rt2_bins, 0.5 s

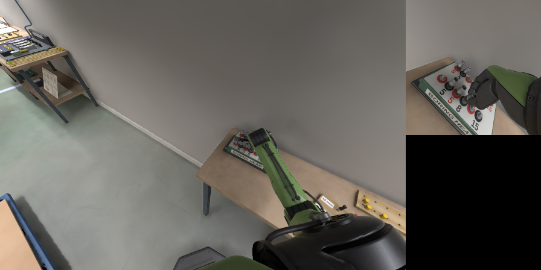R 518 -414 106, -1 -9 -100, 77 -64 5, 6, tips 15 37 125, 23 58 125, 6 58 125, -10 43 56. Base. Head -17 49. Camera 125 -24 755, 63 -19 -75, -30 -96 0

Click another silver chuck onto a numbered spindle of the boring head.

0 128 128 124 128 127 129 255 128 128 128 128 128 128 128 128 128 128 128 128 128 128 128 128 128
